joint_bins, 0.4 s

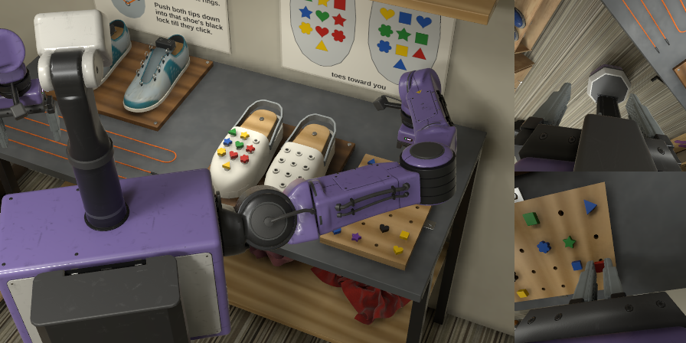R joints 140 86 25 78 69 91 -94, 425 -626 41, 0 0 -100, 83 -56 0, 16. L joints 151 38 44 112 -22 -91 76, 439 175 246, 0 0 -100, 0 -100 0, 94. Torso joints 701. Base. Camera -782 -146 1263, 71 -8 -70, -15 -99 -4

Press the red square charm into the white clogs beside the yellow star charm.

140 117 137 166 120 152 162 1 128 128 128 128 128 128 128 255 128 128 128 128
